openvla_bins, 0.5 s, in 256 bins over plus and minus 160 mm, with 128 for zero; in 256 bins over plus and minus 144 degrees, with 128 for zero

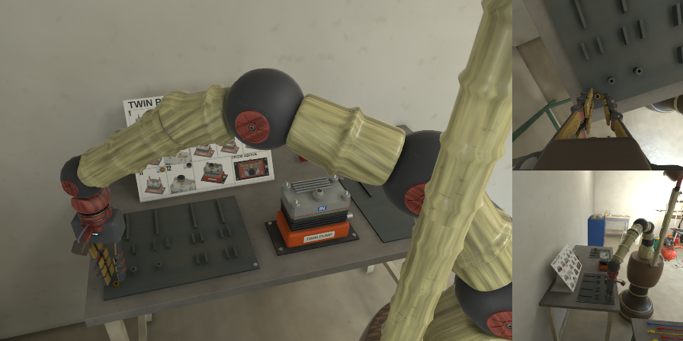R -328 236 927, 0 81 59, 100 3 -4, 19. Base. Camera 1582, 0 -81 -59

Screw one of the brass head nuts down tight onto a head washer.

128 133 133 128 128 128 38 128 128 128
